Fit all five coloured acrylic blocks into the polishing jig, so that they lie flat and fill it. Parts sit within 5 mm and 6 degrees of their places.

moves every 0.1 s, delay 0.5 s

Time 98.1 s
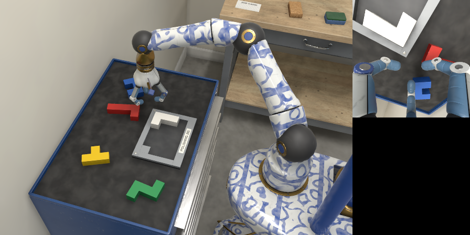C549 R481744488500600498402501519048t500468632i528516633m472516633e560670476

R491506513501486501500
R496502506501494500500
hold
hold
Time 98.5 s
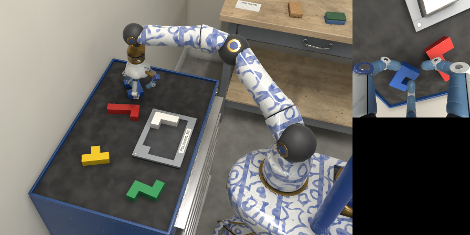C549 R472746500500600499409499458048t500468632i528516633m472516633e551682479

R500500500
R501500502
R502501505
R503504507500501501500
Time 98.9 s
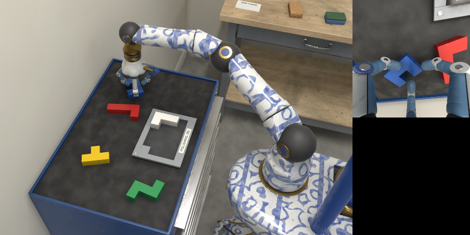C549 R469748505500600499419499441048t500468632i528516633m472516633e545689477

R503512506
R503516504500501501500
R501514502
R501509501
hold
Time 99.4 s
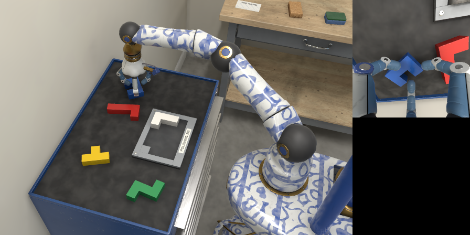C549 R470748506500600500419500442048t500468632i528516633m472516633e545689478

hold
hold
hold
Rt500502500i498499500m502499500
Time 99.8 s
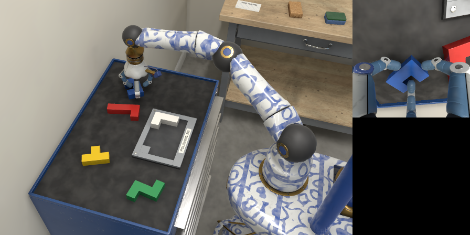C549 R470754508498600500418499443048t500468632i528516633m472516633e547690480

Rt500505500i496498500m504497500
Ri496498500
Ri495498500m505497500
Rt500504500i495498500m505498500
Rt500506500i495498500m505498500
Rt500505500i495497500m505497500
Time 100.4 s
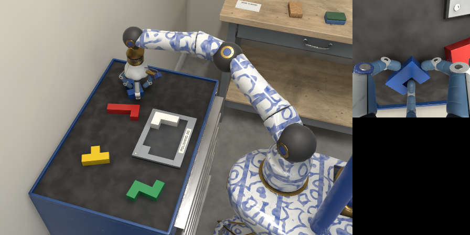C549 R471755508498600500418498443046t500469633i527515633m473516633e547691480

Rt500499500i499499499m501499499
Rt500503497i493495495m508495495
Rt500509494i486492490m514492490
R500499500t500513492i481490487m519490486
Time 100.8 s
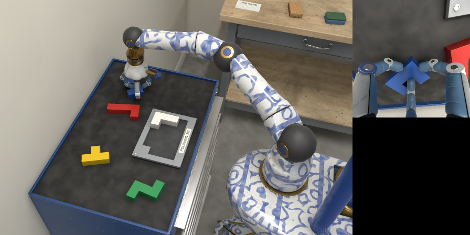C549 R471755508498600500418498443035t500474633i522513633m478513633e547691480

R500493500
R500484500500501500500
R501470497500507500500
R503461491501515500500e502477491
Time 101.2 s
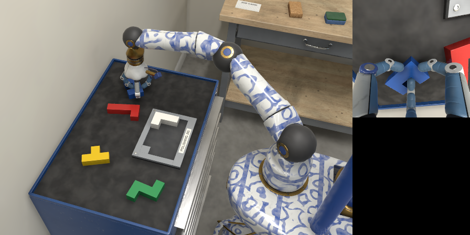C549 R470755508498600500418498443033t500475633i521512633m479512633e547691480

R506469479501526500500e510470492
R510484467500535500500
R512495463500539500500
R512499464499540499500
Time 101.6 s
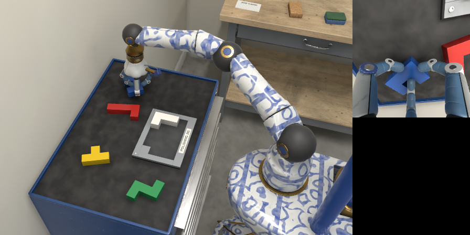C549 R470750508498600500417498444033t500475632i521512633m479512633e547690479

R511500466499541499500
R510500467500541500500
R510500468500540500500
R510500468500540500500
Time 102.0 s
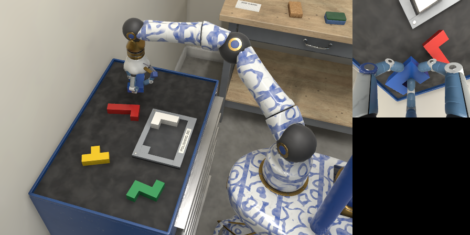C549 R473740498499600501402499481033t500475632i521511633m479512633e551679477

R509500468500540500500e504478482
R510500467500541500500e504478479
R511499465500541500500e504481481
R511499464500540499500e505486486
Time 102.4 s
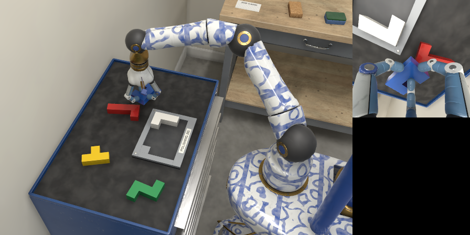C549 R477740483500600502408499538033t500475632i521511633m479512633e556669473

R511500463500538499500
R511502463500534499500i481492488m519489487e503487485
R509505471500524500500e502494494
R505509483500513500500e500500501
